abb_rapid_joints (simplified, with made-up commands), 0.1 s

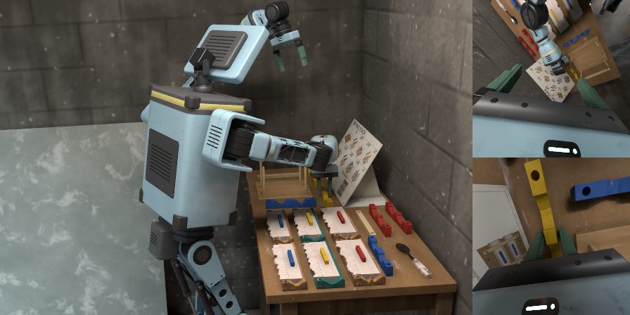R joints 81 9 -83 58 69 -90 -11, 537 -93 30, -7 -12 -99, -87 50 0, 32. L joints 142 -1 -74 61 118 -103 83, 383 -82 589, 14 -25 -96, -13 96 -26, 110. Torso joints 501. Base. Camera -819 -1577 877, 50 81 -32, 84 -54 -5
T_ROB_R: MoveAbsJ [80.9,9.3,-83.2,58.0,69.4,-90.1,-11.3], v10, fine, tool0;
T_ROB_R: g_MoveTo 31.5;
T_ROB_L: MoveAbsJ [142.0,-1.2,-74.1,60.7,117.6,-103.3,83.1], v10, fine, tool0;
T_ROB_L: g_MoveTo 110.0;
Set_torso [500.8];
Set_base [0.0,0.0,0.0];

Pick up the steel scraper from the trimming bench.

T_ROB_R: MoveAbsJ [81.4,9.7,-82.9,58.9,69.6,-90.9,-11.0], v40, fine, tool0;
